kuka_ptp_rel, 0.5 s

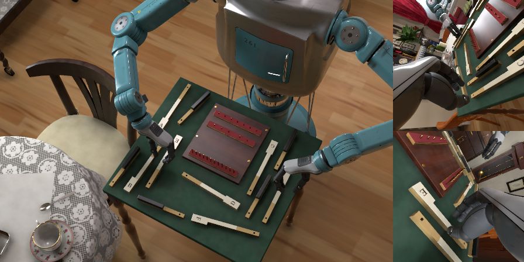R joints 60 40 -57 89 87 -60 -66, 547 -150 848, 29 6 -96, -4 100 5, 22, tips 15 28 124, 21 65 125, 4 65 125. L joints 52 75 -55 120 82 -38 -39, 481 262 916, 41 2 -91, -32 94 -12, 21, tips 15 -29 124, 21 -65 125, 4 -65 125. Torso joints 272. Base. Camera 1136 395 2406, -40 -27 -87, -50 87 -4

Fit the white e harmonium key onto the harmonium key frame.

R: PTP_REL {A1 5.20, A2 -10.41, A3 -2.47, A4 -20.82, A5 4.93, A6 -11.67, A7 -3.02}
R: GRIP(22.2)
L: PTP_REL {A1 0.01, A2 0.02, A3 0.00, A4 0.08, A5 -0.09, A6 -0.01, A7 0.10}
L: GRIP(21.8)
